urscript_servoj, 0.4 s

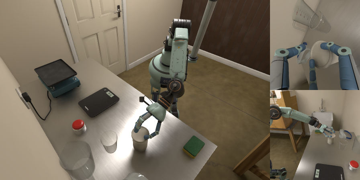R joints 8 38 75 -74 33 -82, 708 -244 122, 55 -63 -55, -36 41 -84, 52, tips 0 -38 146, 32 7 144, -31 7 144. Torso joints 236. Camera 1100 -250 733, -74 -3 -68, -3 100 -1
servoj([0.1477, 0.6576, 1.3007, -1.2994, 0.5830, -1.4332])
rq_move(161)
set_thumb([0.000, -0.038, 0.146])
set_index([0.032, 0.007, 0.144])
set_middle([-0.031, 0.007, 0.144])
set_torso([0.236])

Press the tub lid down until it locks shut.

servoj([0.1514, 0.6651, 1.2807, -1.2670, 0.5853, -1.4730])
rq_move(99)
set_index([0.041, 0.040, 0.147])
set_middle([-0.042, 0.041, 0.147])
